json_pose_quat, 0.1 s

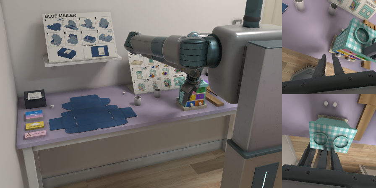R 479 -36 176, -37 0 -93, 0 -100 0, 14. L 432 53 89, 45 -9 -89, 46 -83 32, 23. Base. Camera -884 782 762, 87 -30 -39, -32 -95 1
{"right": {"position": [0.479, -0.036, 0.176], "rotation": [0.001, -0.982, -0.002, 0.188], "gripper": 0.014}, "left": {"position": [0.432, 0.053, 0.089], "rotation": [0.110, 0.934, 0.269, 0.207], "gripper": 0.023}, "base": [0.000, 0.000, 0.000]}

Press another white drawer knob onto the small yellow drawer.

{"right": {"position": [0.476, -0.037, 0.160], "rotation": [0.002, -0.982, -0.001, 0.191]}, "left": {"position": [0.481, 0.093, 0.085], "rotation": [0.156, 0.905, 0.374, 0.127]}}
